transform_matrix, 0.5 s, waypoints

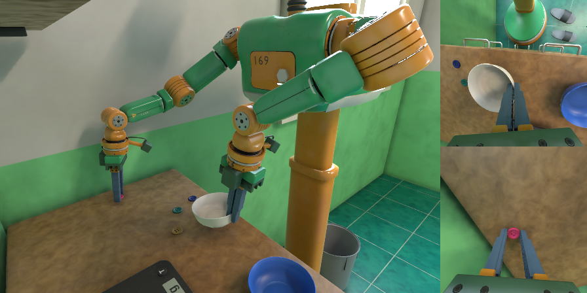R 460 -271 13, 11 -6 -99, 50 86 0, 25. L 315 72 69, 4 -20 -98, -16 97 -20, 2. Camera 600 415 415, -55 -74 -38, -79 61 -3
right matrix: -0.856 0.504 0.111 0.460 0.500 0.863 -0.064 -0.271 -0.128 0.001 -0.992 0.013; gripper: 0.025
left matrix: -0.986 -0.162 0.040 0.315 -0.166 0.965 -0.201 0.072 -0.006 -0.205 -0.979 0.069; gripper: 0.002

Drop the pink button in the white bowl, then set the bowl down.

right matrix: -0.856 0.504 0.110 0.460 0.500 0.864 -0.064 -0.272 -0.127 0.000 -0.992 0.011; gripper: 0.016
left matrix: -0.986 -0.161 0.037 0.314 -0.166 0.965 -0.201 0.072 -0.004 -0.205 -0.979 0.111; gripper: 0.000
